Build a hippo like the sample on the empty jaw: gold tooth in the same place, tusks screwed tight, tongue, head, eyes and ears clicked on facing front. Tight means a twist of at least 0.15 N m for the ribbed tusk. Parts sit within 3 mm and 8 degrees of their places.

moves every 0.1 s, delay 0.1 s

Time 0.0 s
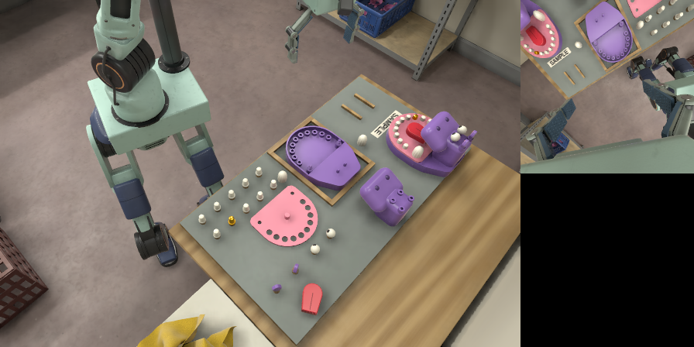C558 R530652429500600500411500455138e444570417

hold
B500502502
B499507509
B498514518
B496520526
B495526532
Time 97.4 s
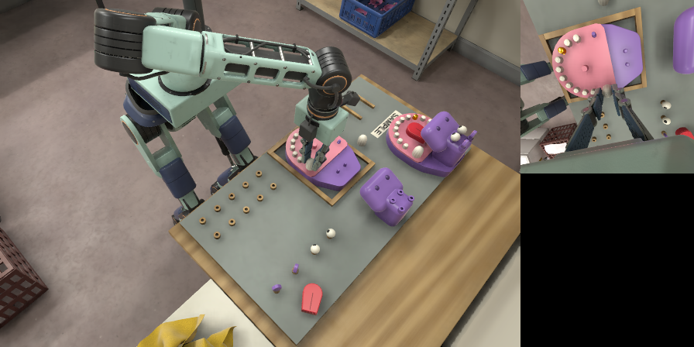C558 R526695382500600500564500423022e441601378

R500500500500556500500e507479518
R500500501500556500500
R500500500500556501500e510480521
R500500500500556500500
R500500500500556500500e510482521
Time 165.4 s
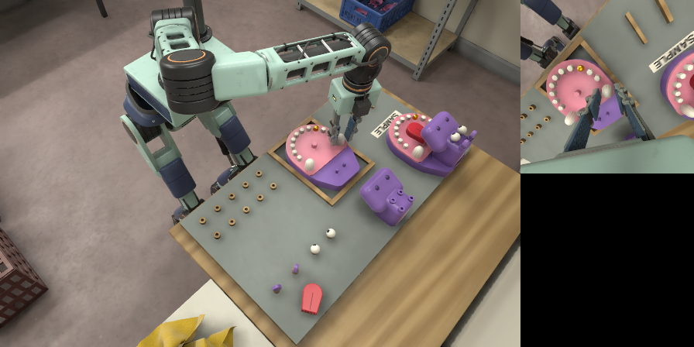C558 R547697402500600500591500542032e465619371

R500500500500448500500
R500500500500456500500
R500500500500467500500e503510497
R500500500500483500500
R500501500500494500500
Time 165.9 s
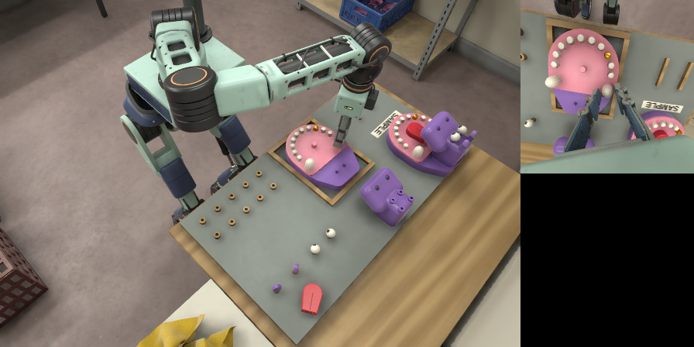C558 R547697402500600500534500594032e466626368

hold
hold
R501499500500513500481
R501499500500527500500
R500500500500542500500e499488504
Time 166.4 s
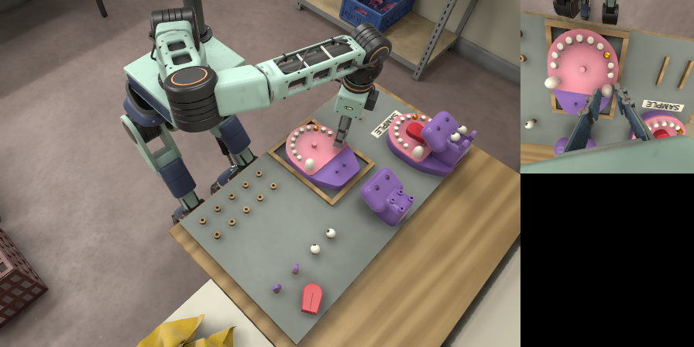C558 R547697402500600500544500590027e466626368

R499500500500553500500
R500500501500558500500e498483507
R500501501500560500500
R500501501500559500500e500482509
R500501501500559500500
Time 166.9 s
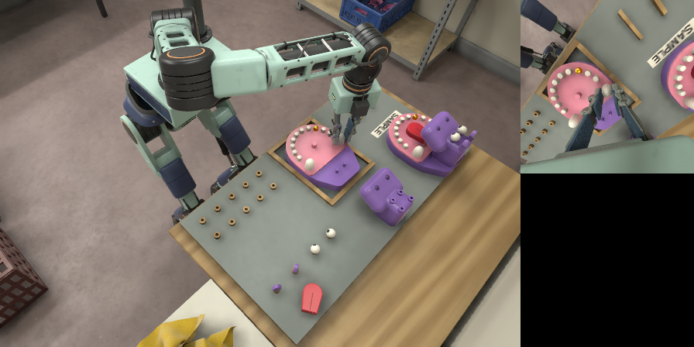C558 R547697402500600500599500510021e465617371

R500501501500559500500e501481511
R501501501500560500500
R501501501500558500500e502480513
R501501501500559500500
R501501501500559500500e503480516
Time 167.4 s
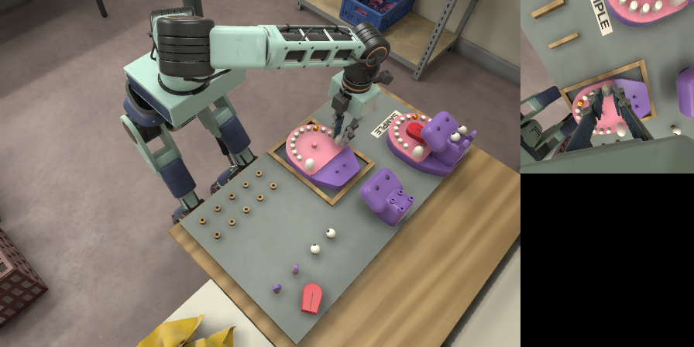C558 R546697402500600500554500416021e465606378

R501501500500558500500
R501501500500560500500e504480518
R501501500500558500500
R501501500500559500500e505481520
R501501500500557500500
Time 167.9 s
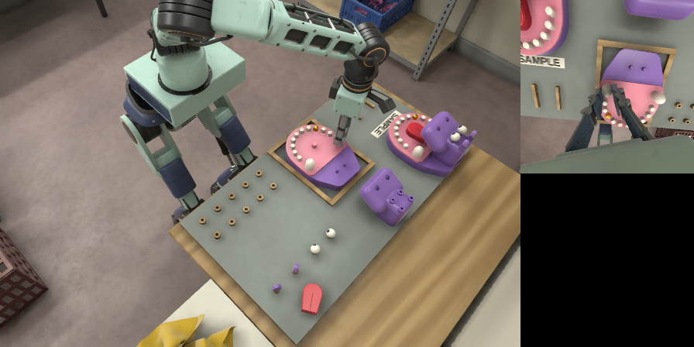C558 R546697402500600500448500414021e466595387

R501501500500543500500
R501501500500530500500e503493510
R500500500500499500500
hold
hold
